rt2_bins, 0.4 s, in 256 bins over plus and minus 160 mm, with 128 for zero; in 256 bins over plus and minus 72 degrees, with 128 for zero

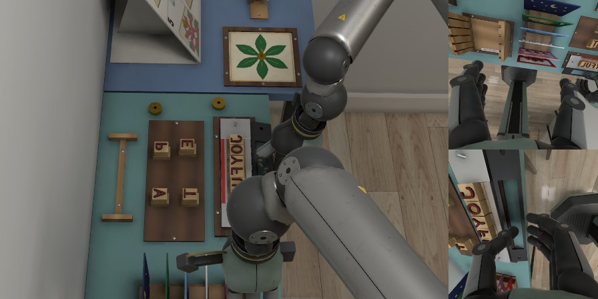R 372 -357 27, 22 -2 -97, -97 7 -22, 13, tips 0 -17 143, 23 14 145, 0 14 146, -23 14 145. L 485 -28 251, 0 0 -100, 0 -100 0, 126, tips 0 76 145, 23 -74 147, 0 -74 147, -23 -74 147. Base. Camera 597 361 1214, -9 -54 -84, -99 9 5

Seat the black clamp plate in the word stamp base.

0 131 128 116 128 128 128 220 128 126 130 128 130 129 128 130 129 128 131 129 128 128 128 128 128 128 0 128 128 128 128 128 128 128 128 128 128 128 128 128 128 128
